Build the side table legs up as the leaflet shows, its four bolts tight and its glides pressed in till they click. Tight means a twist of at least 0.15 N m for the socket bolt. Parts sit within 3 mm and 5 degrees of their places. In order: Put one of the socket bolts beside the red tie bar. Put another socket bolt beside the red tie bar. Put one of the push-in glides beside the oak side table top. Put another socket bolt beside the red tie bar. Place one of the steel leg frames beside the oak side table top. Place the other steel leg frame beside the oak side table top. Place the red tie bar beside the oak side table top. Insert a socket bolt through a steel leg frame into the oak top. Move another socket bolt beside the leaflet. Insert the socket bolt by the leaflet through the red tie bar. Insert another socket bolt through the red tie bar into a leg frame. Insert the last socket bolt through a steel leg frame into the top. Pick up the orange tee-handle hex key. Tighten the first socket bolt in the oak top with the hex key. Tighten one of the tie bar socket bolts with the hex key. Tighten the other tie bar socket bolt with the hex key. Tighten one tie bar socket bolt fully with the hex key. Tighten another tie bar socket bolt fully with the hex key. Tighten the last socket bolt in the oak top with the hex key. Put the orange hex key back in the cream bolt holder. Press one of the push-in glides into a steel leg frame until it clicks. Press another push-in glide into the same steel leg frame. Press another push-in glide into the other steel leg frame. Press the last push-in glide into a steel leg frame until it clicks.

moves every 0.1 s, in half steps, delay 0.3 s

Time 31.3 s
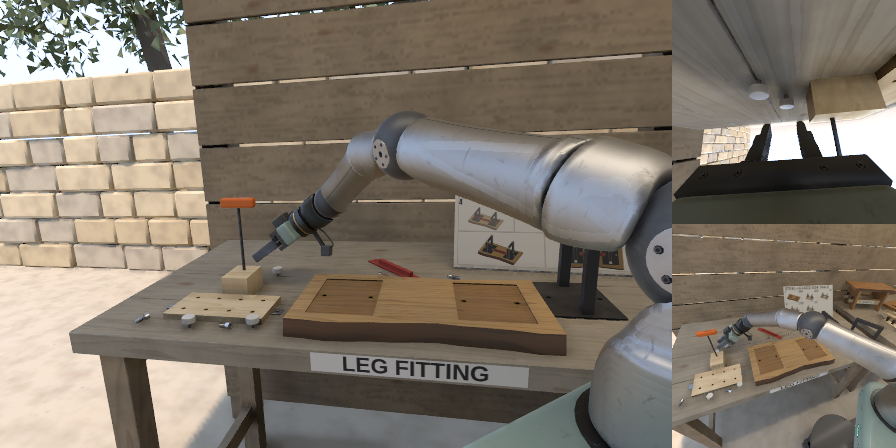C513 R446575496421558520475500403036e524513405

hold
R500500500
R500500500501500498500
hold
R500502500
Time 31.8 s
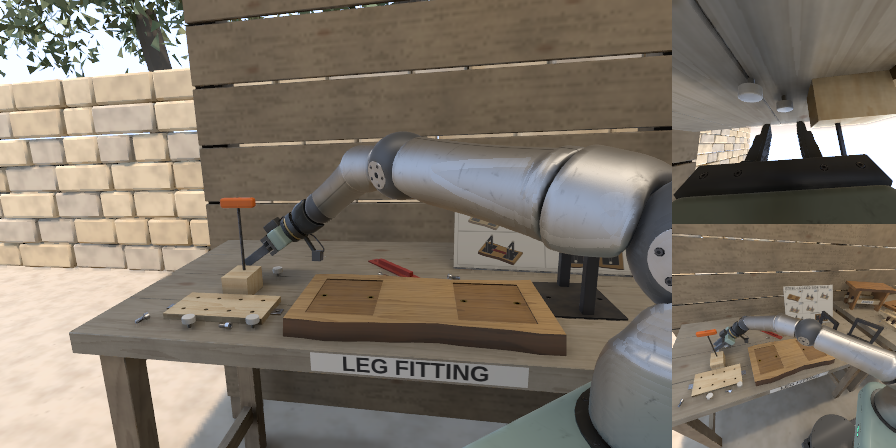C513 R444578496421558520475500403036e524515405

R501510498
R499518497
R499528497
R499536497
R499532497
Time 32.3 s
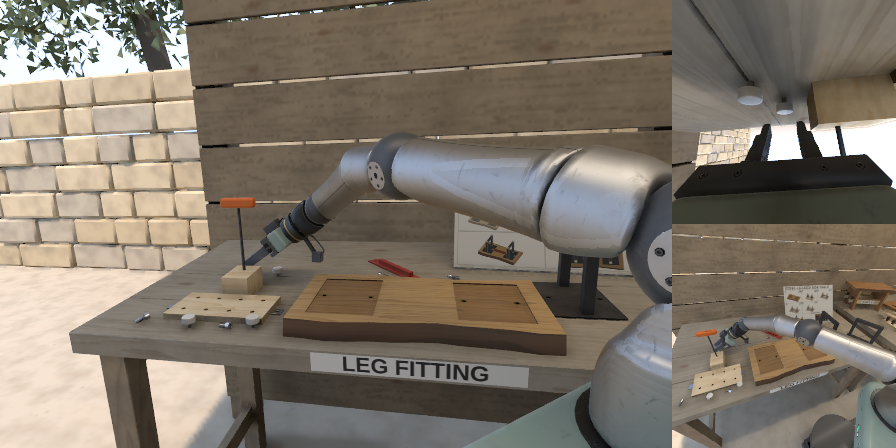C513 R443580496422559520475500403036e523516405

R499522497
R500508500
hold
hold
R500500500498500499464
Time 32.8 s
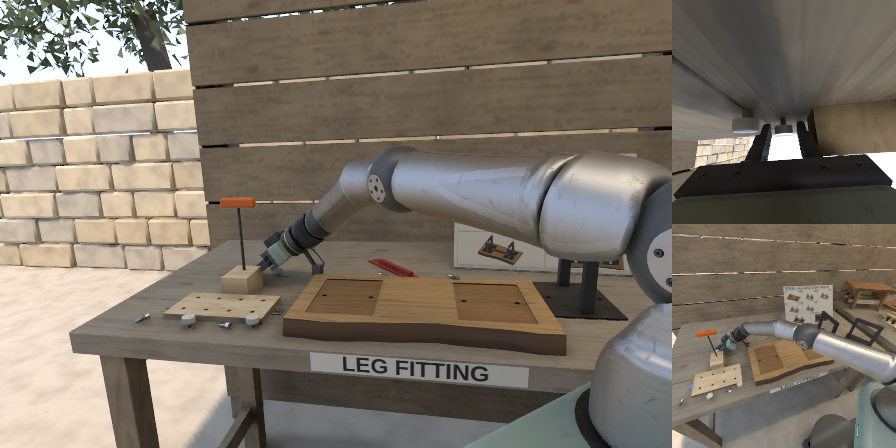C513 R443586495422559520475500403036e524521406

hold
hold
hold
hold
hold
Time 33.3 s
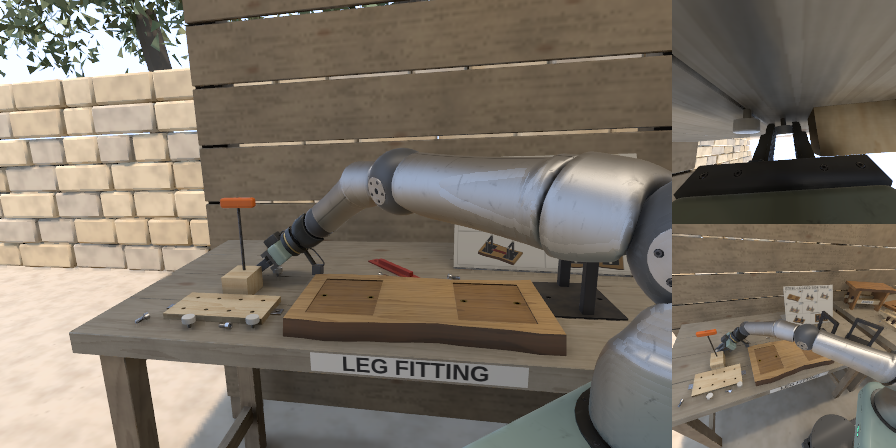C513 R443586495422559520475500403023e524521406

R503494499
R508486498
R525472495e502448496
R543460491500498500500e508426493
R564454482500492500500
R582456474500484500500
R596464465500470500500
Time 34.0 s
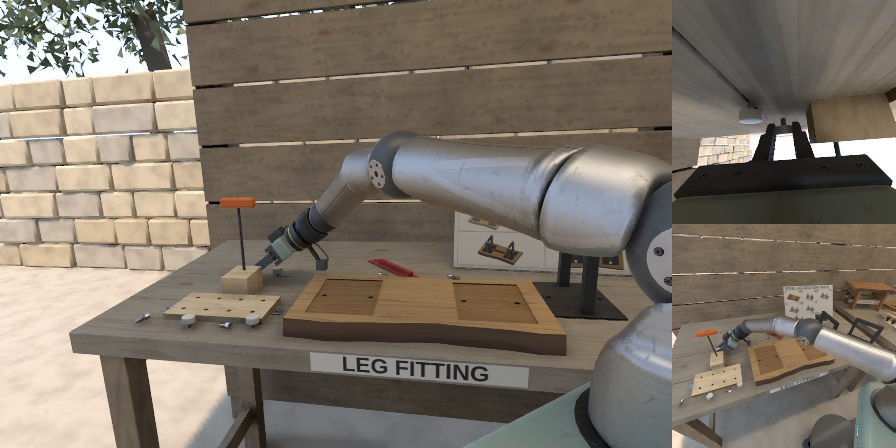C513 R449581494422559520476500403023e524510405

R604474458499458497500
R613484454498446499500
R620492446498438499500
R621498447498442499500
R619500448498448499500
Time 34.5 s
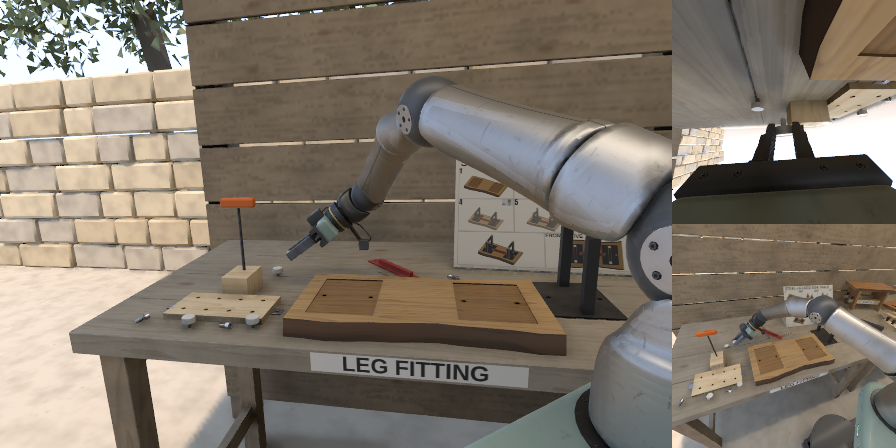C513 R475571484420559495507501400023e538497408

R618504449498458499500e537504511
R618508452500470500500e534488504
R612512456500482500500
R599516460
R578518469
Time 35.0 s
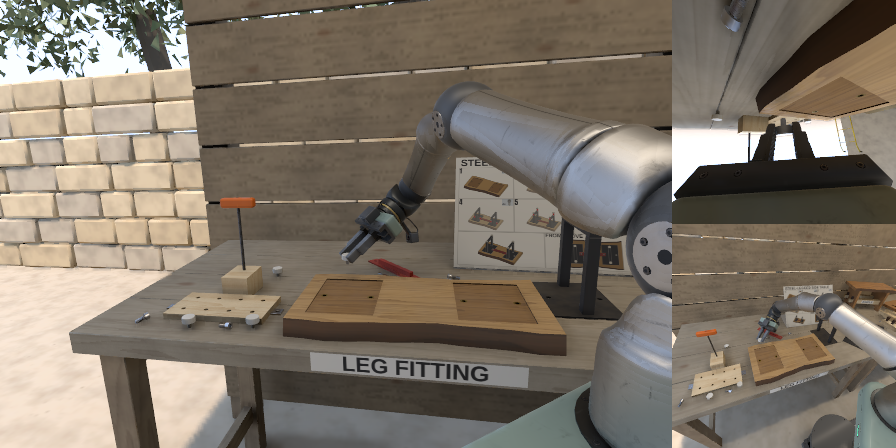C513 R508572470429559462548501412023e551497411

R558520477499498497500
R533518488
R516514495
R505512498
hold
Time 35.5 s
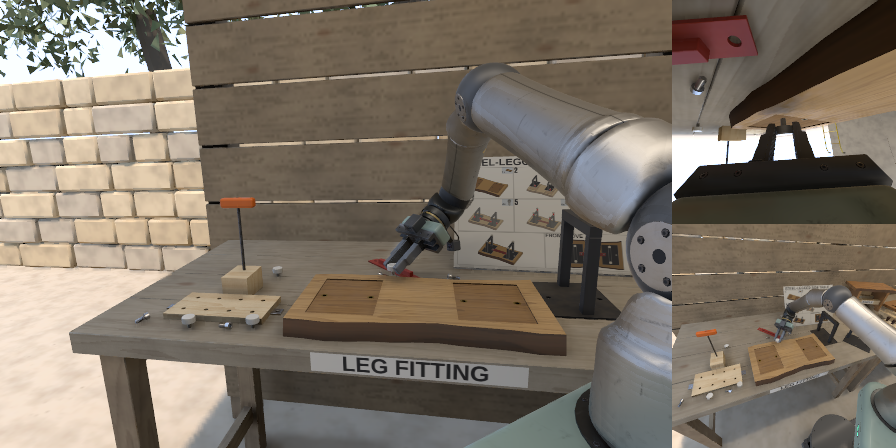C513 R527576463431559459551500414023e558493411

R500502500
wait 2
R500502500
R500504500
hold
R500502500
hold
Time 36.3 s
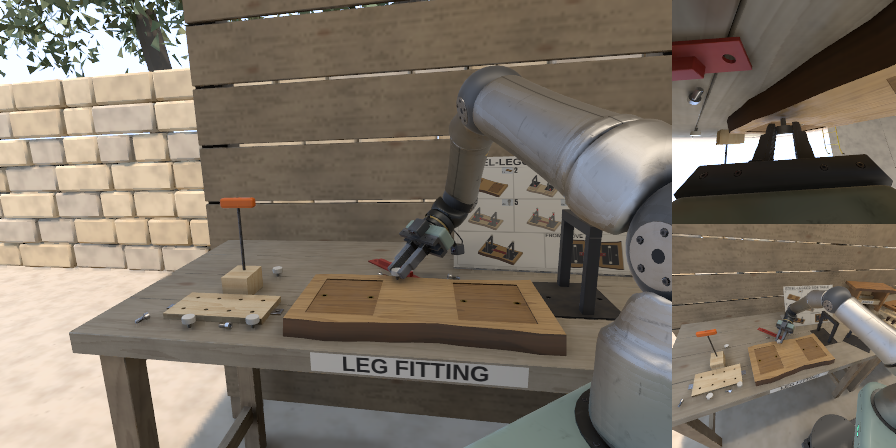C513 R528578462431560459551500414023e558494411

hold
R500502500500500500525
hold
hold
hold
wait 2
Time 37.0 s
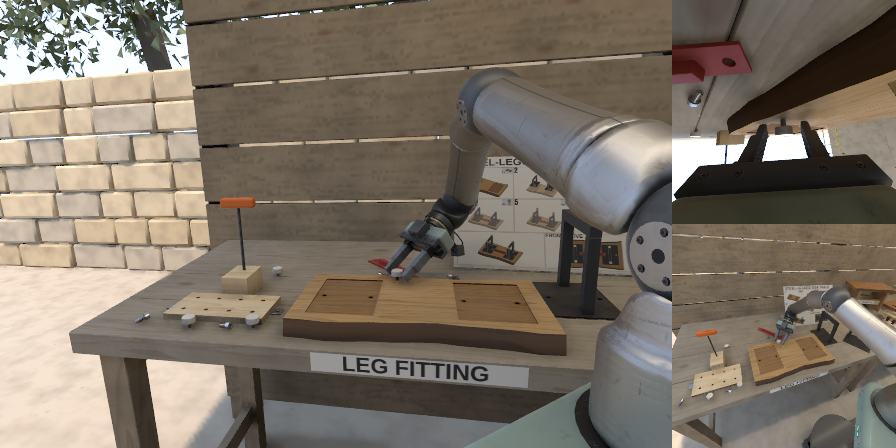C513 R528579462431559459551500414048e558494411

hold
hold
R500492500
R498484499
R491472495
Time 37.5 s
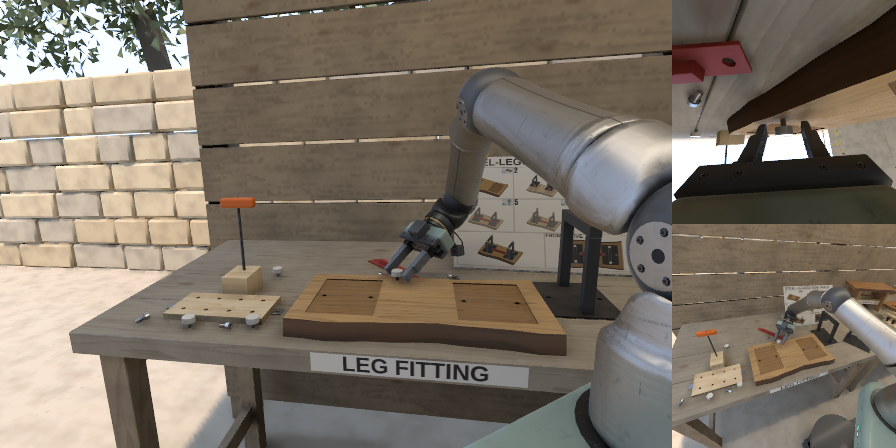C513 R528579462431559459551500414048e558494412

R481462490501502498497
R461460484503504495500
R441464482503506495500
R418476479503508495500
R400490479503510495500e442466469
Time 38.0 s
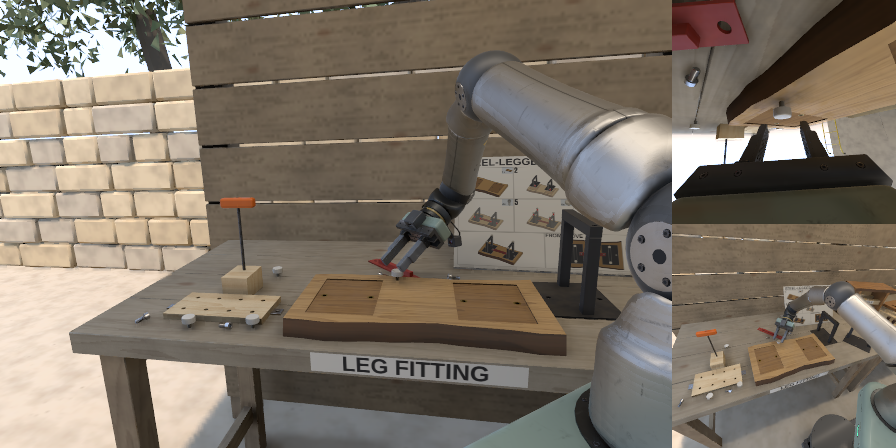C513 R523571460431561461549500413045e555486408

R386502480503510495500
R384510483503510495500
R385512486502510496500
R383512485502512496500
R382512487502512496500
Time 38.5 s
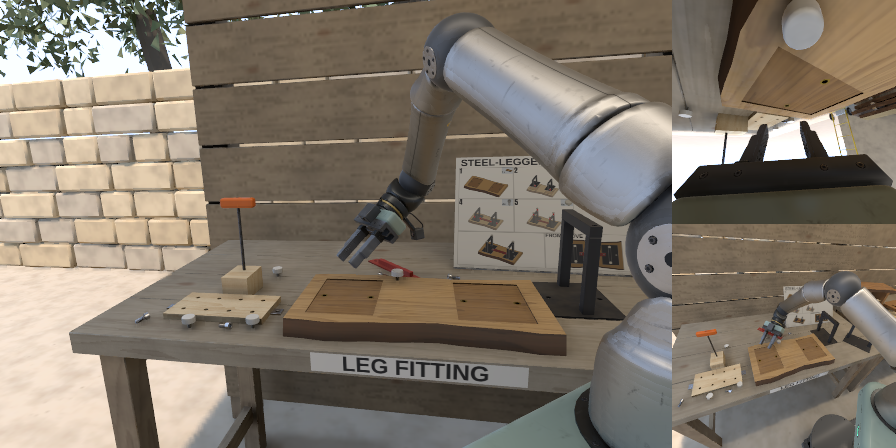C513 R495568455431566469541500409045e540477400

R383512485502512496500
R383514485502512496500
R383512485502514496500e441516475
R383510485502520496500e440512468
R383510485502530496500e443506463
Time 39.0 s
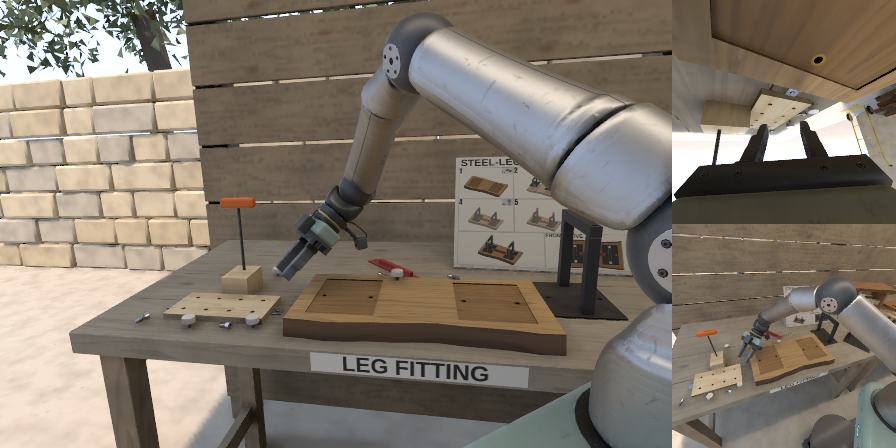C513 R462572451431568477531500405045e526479394

R385508486501544498500e446496453
R385506486501556498500
R388506485501564498500
R392506485502570501500
R406510486500566500500
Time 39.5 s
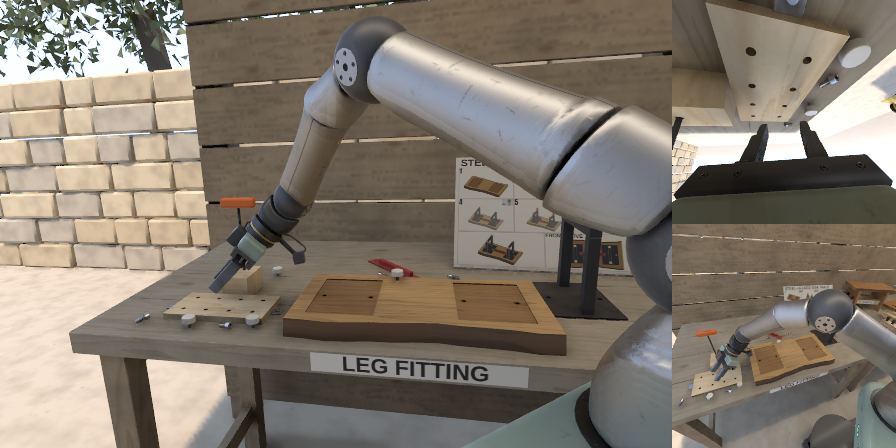C513 R430575446429571502497499400045e509481382

R422514488501558498500e422538417
R434512492503548499500e420554412
R446512491502536501500e431562420
R468510496502522501500
R485510499502510501500
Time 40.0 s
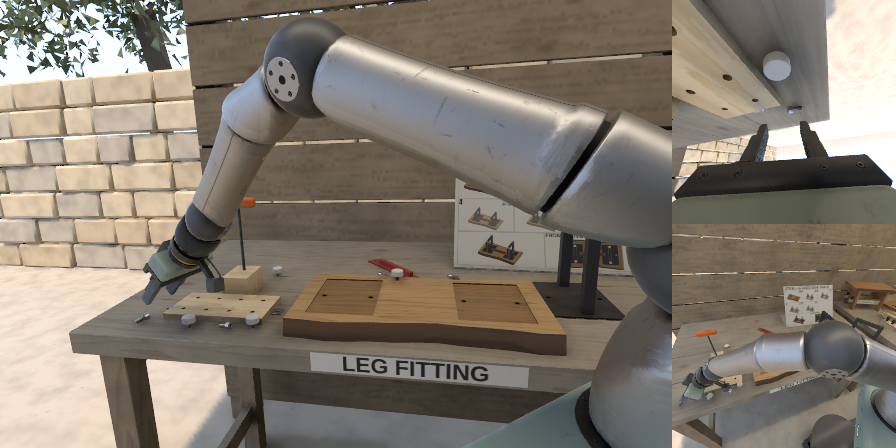C513 R405578442442571539444500417045e490489361

R497506501
R502502501500502500500
hold
R500502500
hold
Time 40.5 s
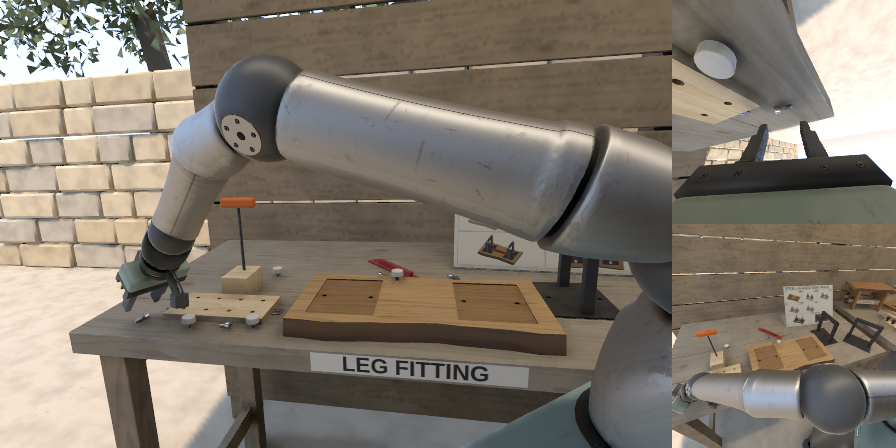C513 R400580442446570546435500424045e484496354

R496508503500498500500
R495516504500496500500
R492528507500496500500
R489532508500496500500
R491532504498496499500
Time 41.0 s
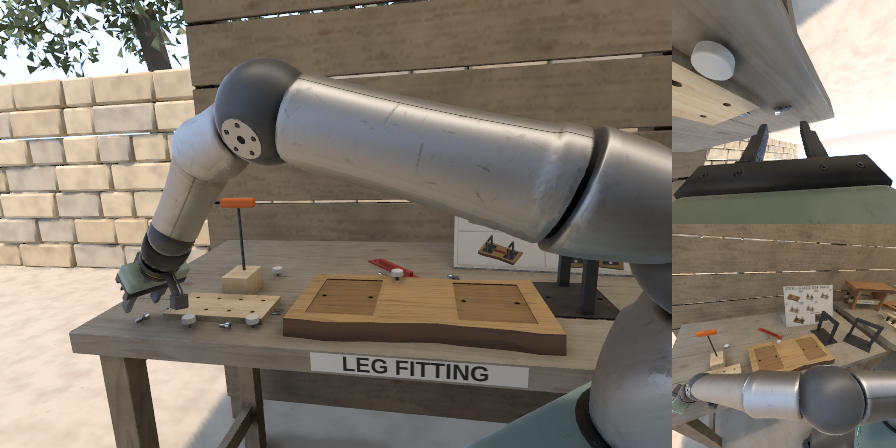C513 R400582442445571545436500423045e484497355

R496520503
hold
R500502500
hold
R499502502500498500460
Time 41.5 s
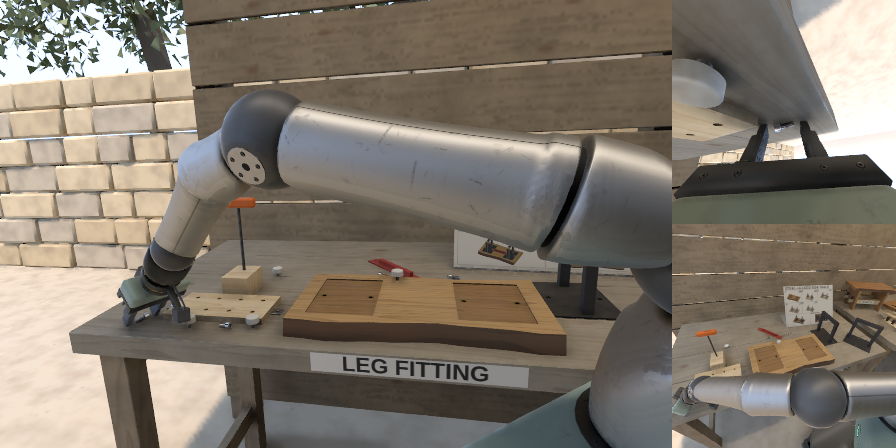C513 R398588443444571543438500421045e483503358

R500502500500498500460
R498502499500500500490
R498502499500500500490
R498502499500500500490
hold
hold
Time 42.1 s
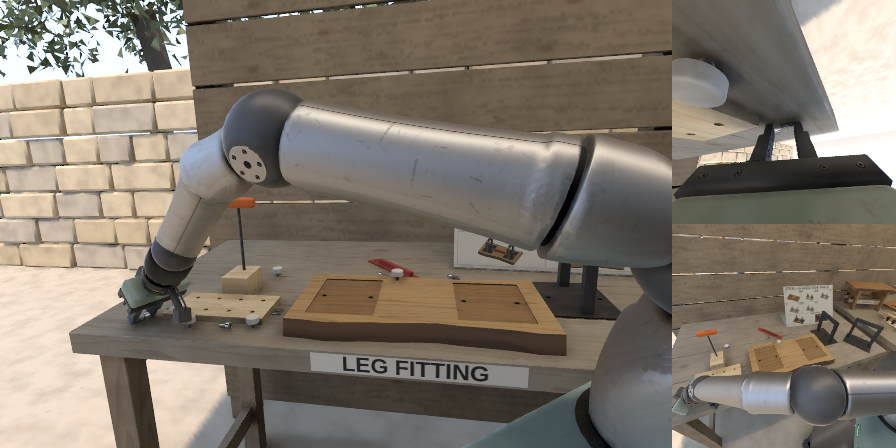C513 R398588443444571543439500421028e484503359

hold
hold
R501496498500498500500
R506488497500494500500
R520474492500482500500
R533462486498468499500
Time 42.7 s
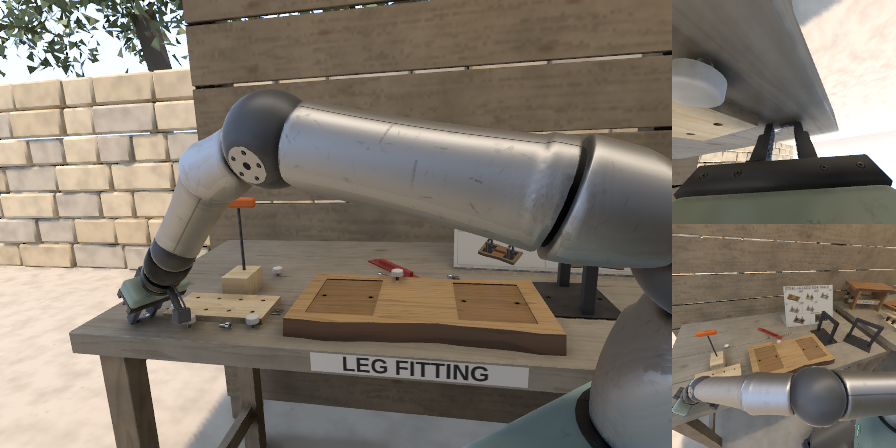C513 R398588443444571543439500421028e484502359

R547450475498452499500e566418555
R562446465500438500500e570422551
R573442462499428502500
R579442458497422501500
R584444457498420499500
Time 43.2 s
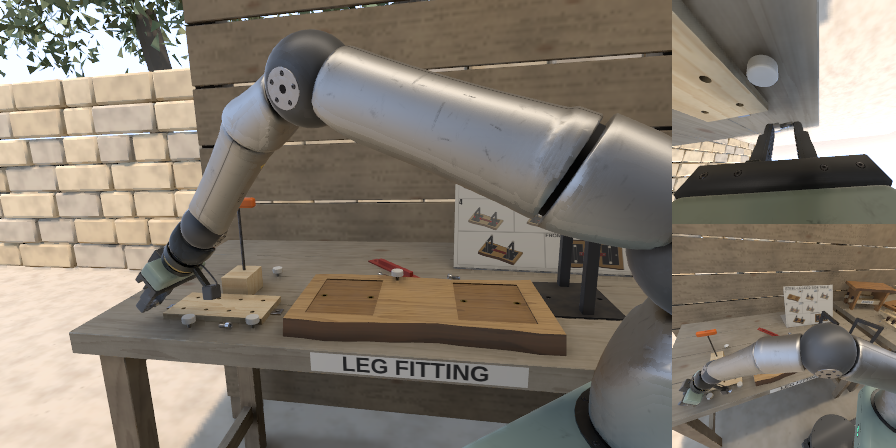C513 R409577438433571521471501404028e498483371

R587446460498422499500
R589454468498422499500
R595466478498422499500
R602480491498422499500
R607492503499420497500
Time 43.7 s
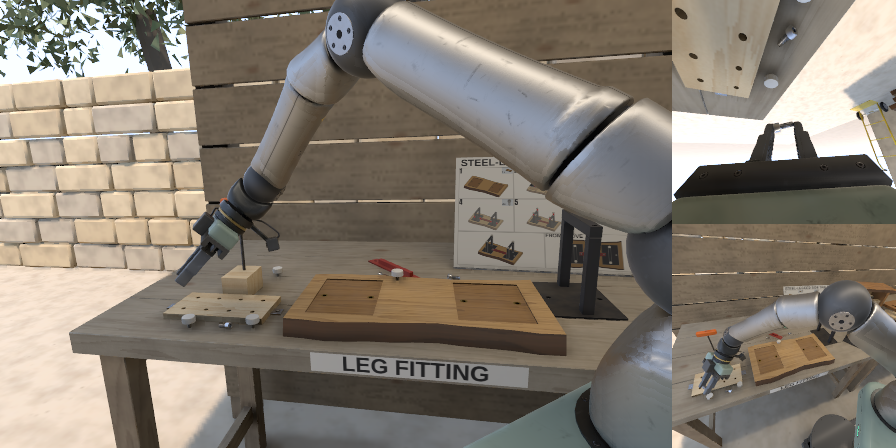C513 R431562427436571470542501409028e513474380

R611502514499422497500
R612508519498422499500e506568544
R615510523498422499500e502568535
R616510525499422497500
R616508528501422498500
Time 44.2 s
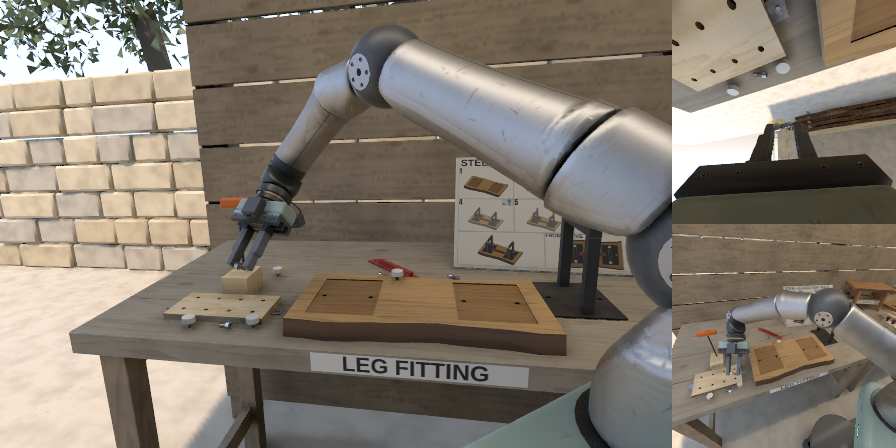C513 R460560428472571435592501462028e517486392

R614510529501422498500
R611510530500422496500
R609508533500424496500
R606508539501422498500
R602512547501420498500
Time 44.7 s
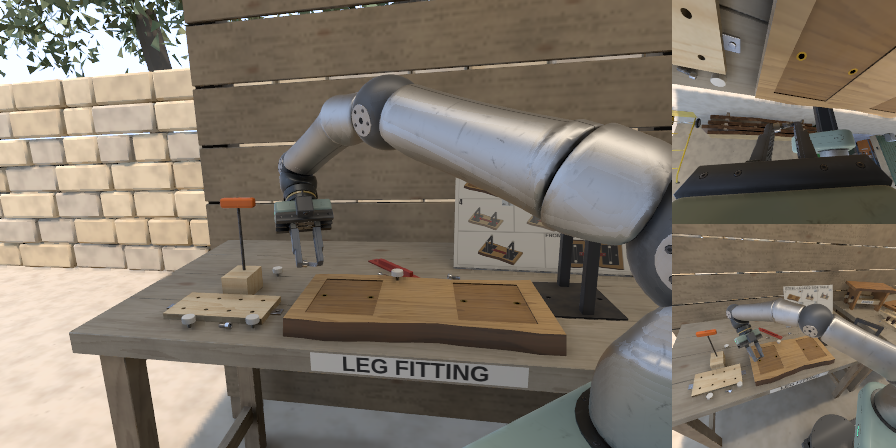C513 R491562436523571433594501534028e518497397

R580516563501420498500
R558522579501422498500
R533528595504422497500
R514534610503420499500
R503538617503420499500
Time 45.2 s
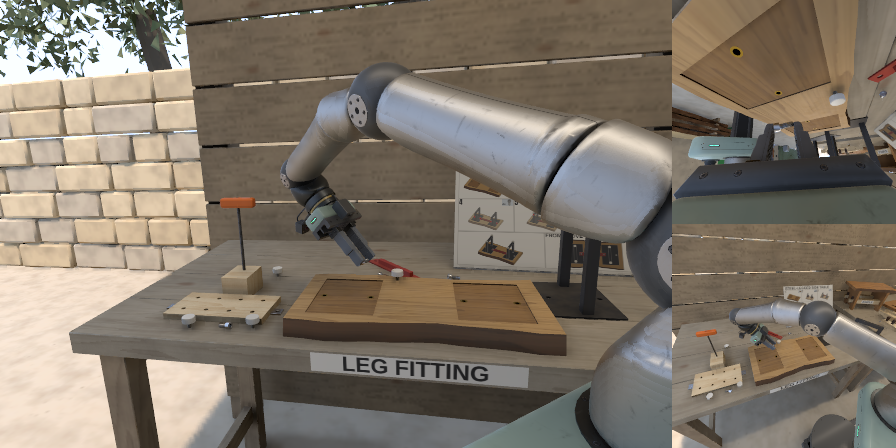C513 R515566451562571466547502588028e516493395

R498538619503422499500
R493538619503424499500
R491538618503424499500
R489538610503426499500
R487536600502432501500
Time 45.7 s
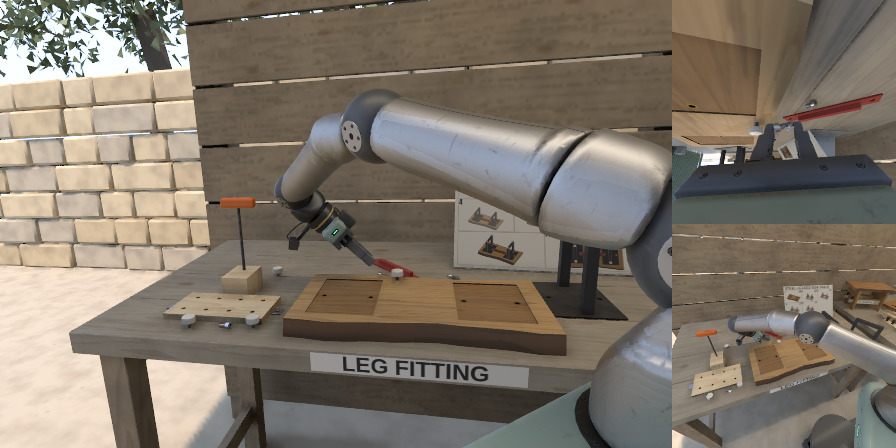C513 R516576482568571517475501597028e515503397

R490532578502448501500
R494526554502464501500
R496522529502478501500
R500516513
R497510505
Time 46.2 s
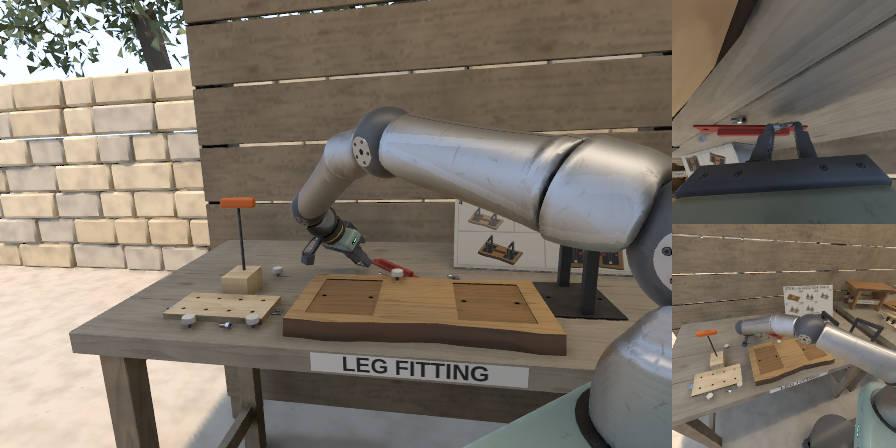C513 R513586505550571550429501570028e519507401

R499504502
hold
R500502500
hold
hold
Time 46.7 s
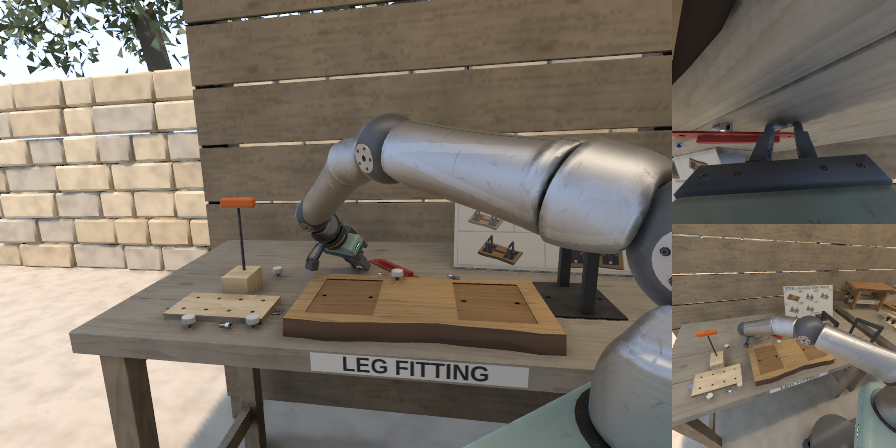C513 R513588507548571552426500568028e519509402

R500502500500498500513
hold
R500502500500500500500
hold
hold
hold
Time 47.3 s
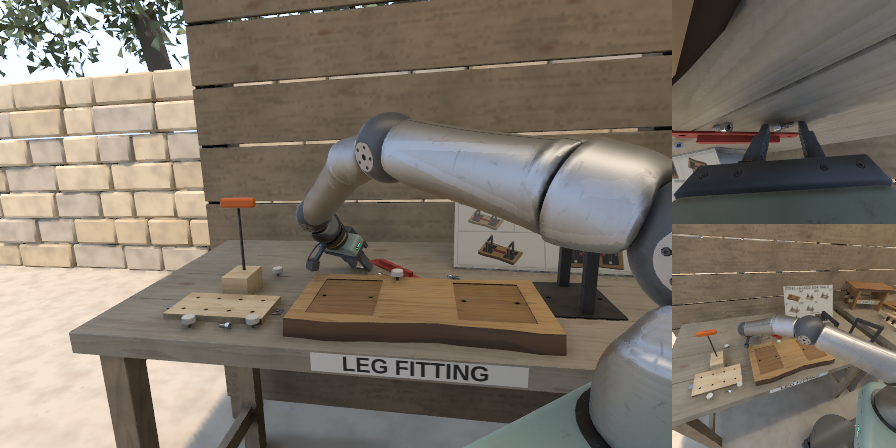C513 R513588507547571552426500567040e519508401

hold
hold
R503494499500502500500
R508486498499506502512
R523470492494516506500
